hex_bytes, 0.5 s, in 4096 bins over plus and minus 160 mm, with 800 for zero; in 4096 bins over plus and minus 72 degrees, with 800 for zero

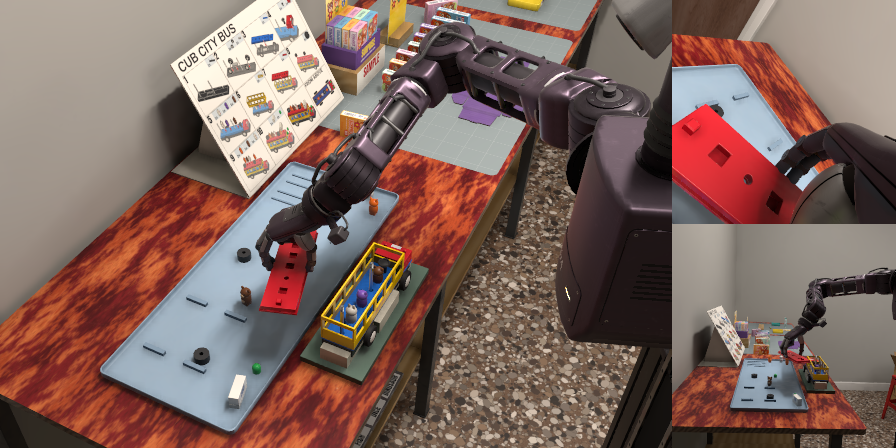R -71 852 878, 1 100 0, -99 1 16, 49, tips 12 8 104, 20 69 105, 5 69 105, -8 34 49, -18 33 44. Base. Camera 987, 0 66 75, 100 0 0

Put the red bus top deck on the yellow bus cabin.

7F369374A7FC7F13D8957800800800800800800800800800800800800800800800800800800
